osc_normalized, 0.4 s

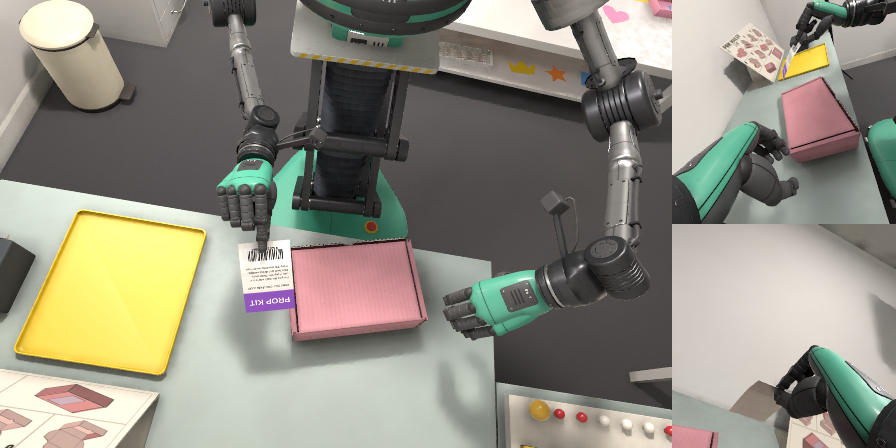R 453 -142 950, 89 16 -42, 44 -12 89, 0, tips 15 39 124, 17 50 125, 6 46 62, -10 43 56, -22 42 51. L 491 189 894, -16 -7 -99, -41 91 0, 34, tips 15 -22 124, 21 -71 125, 4 -71 125, -12 -72 122, -28 -74 109. Base. Camera 680 -75 1524, -43 7 -90, -6 99 10

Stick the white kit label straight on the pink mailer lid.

[-0.057, 0.590, -0.078, 0.000, 0.000, 0.000, 1.00, 0.000, 0.000, 0.000, 0.000, 0.000, 0.000, 0.000, 0.000, 0.000, 0.000, 0.000, 0.000, 0.000, 0.000, 0.000, 0.000, 0.000, 0.000, 0.000, 0.000, 0.000, 0.28, 0.000, 0.000, 0.000, 0.000, 0.000, 0.000, 0.000, 0.000, 0.000, 0.000, 0.000, 0.000, 0.000, 0.000, 0.000, 0.000, 0.000, 0.000]
